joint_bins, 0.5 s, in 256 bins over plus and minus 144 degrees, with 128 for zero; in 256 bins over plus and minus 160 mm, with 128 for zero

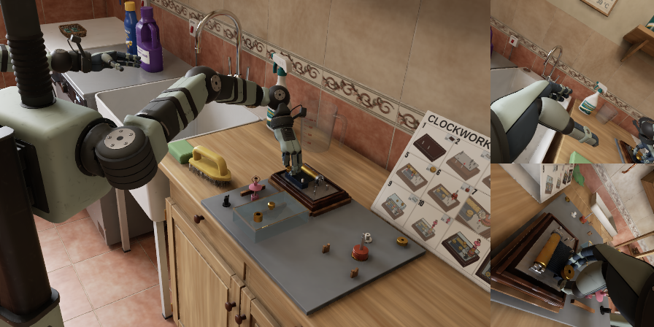R joints 106 -6 -18 49 50 -77 81, 554 -356 71, 0 0 -100, -65 -76 0, 27, tips 12 20 104, 21 59 106, 5 60 105, -8 36 47. L joints 142 74 28 116 -9 -7 1, 534 202 270, 19 -97 -15, -98 -19 0, 81, tips 13 10 103, 18 -89 104, 3 -89 105, -11 -90 102. Torso joints 738. Base. Camera -514 -808 761, 75 42 -51, 50 -86 3

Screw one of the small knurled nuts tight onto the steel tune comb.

140 130 138 150 123 155 120 94 129 128 129 127 129 128 128 127 129 128 127 133 128 128 128 128 128 128 128 255 128 128 128 128 128 128 128 128 128 128 128 128 128 128 128 128
